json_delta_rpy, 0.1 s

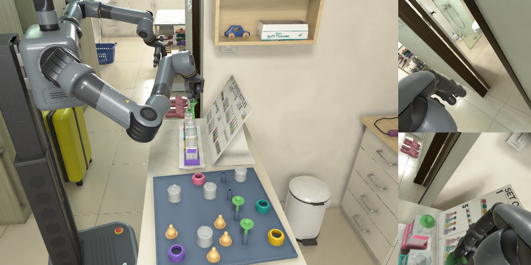R 554 -28 1086, 0 0 -100, 71 70 0, 7, tips 17 33 123, 24 55 125, 6 56 124, -13 42 57. L 518 424 1118, 0 0 -100, -64 -77 0, 96, tips 17 13 122, 29 -106 123, 6 -107 125, -18 -107 121. Camera 168 -1184 1627, 29 81 -51, 94 -34 0

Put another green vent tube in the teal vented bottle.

{"right": {"position": {"x": -0.7, "y": 8.8, "z": -3.1}, "rotation": {"roll": -0.4, "pitch": 0.2, "yaw": 0.2}, "grip": 0.00}}
